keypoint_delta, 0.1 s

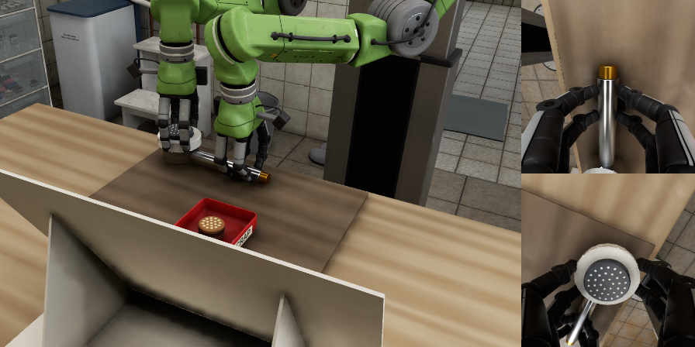R -135 463 927, 0 100 0, 5 0 100, 68, tips 18 -43 146, 18 41 146, -18 40 146, -18 -42 147. L -10 490 854, 8 99 14, -49 16 -86, 18, tips 19 16 147, 18 -18 147, -18 -18 147, -18 17 146. Base. Camera 1383, 2 51 86, 100 -4 0

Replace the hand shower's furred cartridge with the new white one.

R500500500462499527536499472t500526495i500459488m500460488r500542487 L500500500507498513493503488t500480491i500527487m500529485r500473487
